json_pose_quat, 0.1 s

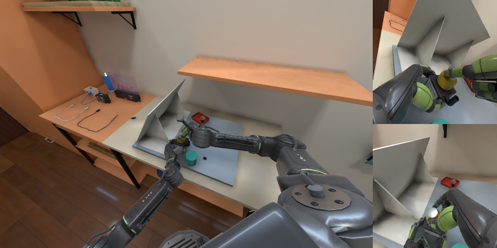R 519 -202 126, 47 43 -77, 67 -75 0, 15, tips 15 25 124, 16 64 125, 7 45 63, -10 43 56, -22 41 51. L 507 -187 56, 46 -78 -42, -86 -51 1, 60, tips 16 -11 124, 24 -86 125, 6 -85 126, -10 -43 56, -22 -42 51. Base. Head -25 42. Camera 98 -38 608, 67 -31 -67, -42 -91 0
{"right": {"position": [0.519, -0.202, 0.126], "rotation": [0.123, -0.879, -0.335, -0.317], "gripper": 0.015, "thumb": [0.015, 0.025, 0.124], "index": [0.016, 0.064, 0.125], "middle": [0.007, 0.045, 0.063], "ring": [-0.010, 0.043, 0.056], "little": [-0.022, 0.041, 0.051]}, "left": {"position": [0.507, -0.187, 0.056], "rotation": [0.269, 0.734, -0.414, 0.466], "gripper": 0.060, "thumb": [0.016, -0.011, 0.124], "index": [0.024, -0.086, 0.125], "middle": [0.006, -0.085, 0.126], "ring": [-0.010, -0.043, 0.056], "little": [-0.022, -0.042, 0.051]}, "base": [0.000, 0.000, 0.000], "head": [-0.432, 0.736]}

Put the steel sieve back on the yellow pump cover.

{"right": {"position": [0.519, -0.201, 0.126], "rotation": [0.125, -0.877, -0.343, -0.313], "thumb": [0.015, 0.023, 0.124], "index": [0.015, 0.065, 0.125], "middle": [0.007, 0.044, 0.063], "little": [-0.021, 0.041, 0.051]}, "left": {"position": [0.508, -0.187, 0.055], "rotation": [0.269, 0.735, -0.413, 0.466], "gripper": 0.046, "thumb": [0.021, -0.058, 0.110], "index": [0.021, -0.061, 0.121], "middle": [0.006, -0.061, 0.119], "ring": [-0.011, -0.043, 0.056]}}
